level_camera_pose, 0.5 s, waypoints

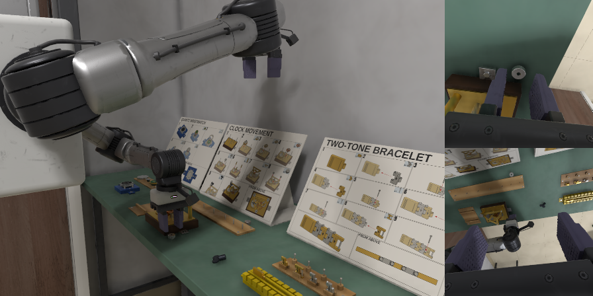R 109 -27 1021, 0 100 0, 54 0 -84, 94. L -149 381 949, 0 100 0, -84 0 -55, 33. Base. Camera 424, 0 17 98, 100 2 0
R527493505500600500554500416094 L463595487500600500416500445033 B500500500

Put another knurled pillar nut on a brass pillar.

L463601487500600500416500445033
